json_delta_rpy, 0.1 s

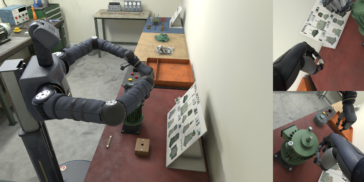R 519 -70 165, 0 -1 -100, 10 100 -1, 1, tips 17 34 105, 18 57 108, 7 44 73, -10 40 65, -21 39 59. L 622 131 176, 36 -6 -93, -53 81 -26, 7, tips 15 -31 124, 16 -63 125, 6 -43 74, -10 -41 66, -21 -39 59. Base. Camera 299 -1021 873, 17 83 -54, 98 -21 -1

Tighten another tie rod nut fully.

{"right": {"grip": 0.00, "middle": {"middle_x": 0.0, "middle_y": 0.0, "middle_z": -1.2}, "ring": {"ring_x": 0.0, "ring_y": 0.0, "ring_z": -1.2}}}
